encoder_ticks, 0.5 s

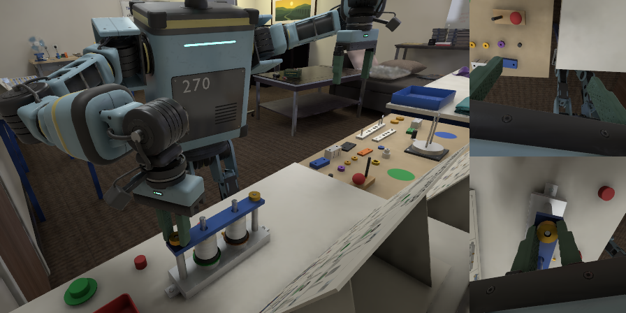R joints 84 44 -74 85 78 -93 -88, 525 -295 125, 0 0 -100, -81 -59 0, 24. L joints 125 60 -96 113 107 -99 54, 394 299 313, 0 0 -100, 0 -100 0, 110. Torso joints 505. Base. Camera 900 -379 462, -78 44 -45, 51 86 -4
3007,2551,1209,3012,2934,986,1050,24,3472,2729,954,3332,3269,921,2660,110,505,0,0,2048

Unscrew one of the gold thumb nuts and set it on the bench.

3032,2557,1172,3014,2955,1002,289,0,3473,2729,954,3332,3269,921,2660,110,505,0,0,2048
